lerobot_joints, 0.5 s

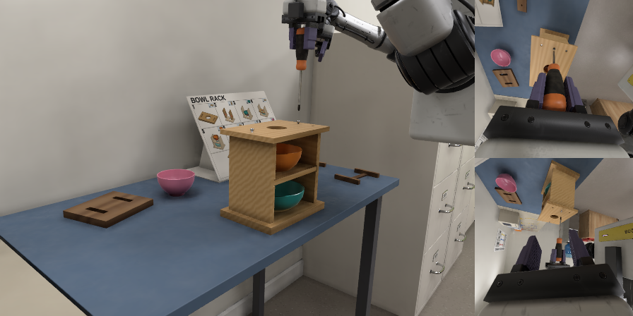R joints 96 57 -74 107 -50 79 117, 461 -195 406, -11 67 -74, -90 -38 -21, 50. L joints 149 15 -122 111 142 -67 153, 382 25 419, 1 0 -100, -100 8 -1, 29. Torso joints 331. Base. Camera -71 915 368, 57 -79 -24, -81 -59 1
{"right_j1.pos": 96.1, "right_j2.pos": 57.0, "right_j3.pos": -74.0, "right_j4.pos": 106.9, "right_j5.pos": -50.0, "right_j6.pos": 79.0, "right_j7.pos": 116.9, "right_grip.pos": 53, "left_j1.pos": 148.6, "left_j2.pos": 14.9, "left_j3.pos": -122.3, "left_j4.pos": 111.4, "left_j5.pos": 142.3, "left_j6.pos": -66.8, "left_j7.pos": 153.5, "left_grip.pos": 31, "t1.pos": 331.5, "forward.pos": 0.0, "left.pos": 0.0, "turn_left.pos": 0.0}

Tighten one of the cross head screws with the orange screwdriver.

{"right_j1.pos": 96.1, "right_j2.pos": 57.0, "right_j3.pos": -74.0, "right_j4.pos": 106.9, "right_j5.pos": -50.0, "right_j6.pos": 79.0, "right_j7.pos": 116.9, "right_grip.pos": 53, "left_j1.pos": 148.5, "left_j2.pos": 14.3, "left_j3.pos": -123.1, "left_j4.pos": 111.7, "left_j5.pos": 142.6, "left_j6.pos": -66.1, "left_j7.pos": 155.7, "left_grip.pos": 0, "t1.pos": 331.5, "forward.pos": -0.1, "left.pos": 0.0, "turn_left.pos": 0.0}
